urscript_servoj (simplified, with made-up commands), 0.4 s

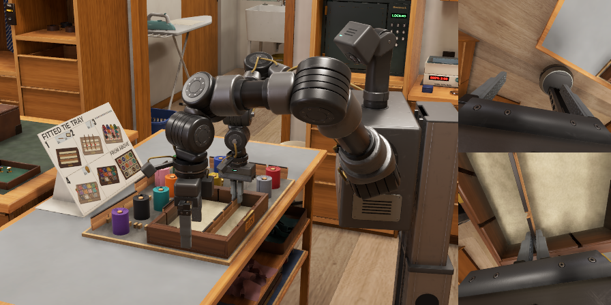R joints 105 35 -118 124 -68 0 -80, 435 -246 58, 0 0 -100, 97 -25 0, 8. L joints -22 136 22 103 -71 39 128, 449 473 304, 0 0 -100, 0 -100 0, 110. Torso joints 738. Base. Camera 227 1646 894, 12 -93 -34, -99 -12 0
right: servoj([1.8317, 0.6159, -2.0550, 2.1591, -1.1819, 0.0006, -1.4014])
right: rq_move(237)
left: servoj([-0.3871, 2.3742, 0.3904, 1.7991, -1.2410, 0.6763, 2.2356])
left: rq_move(0)
set_torso([0.738])
set_base([0.000, 0.000, 0.0000])

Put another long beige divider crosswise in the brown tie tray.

right: servoj([1.8505, 0.6189, -2.0460, 2.1682, -1.1913, 0.0202, -1.3941])
right: rq_move(214)
left: servoj([-0.3863, 2.3734, 0.3901, 1.8001, -1.2411, 0.6758, 2.2357])
set_base([0.000, 0.000, 0.0001])
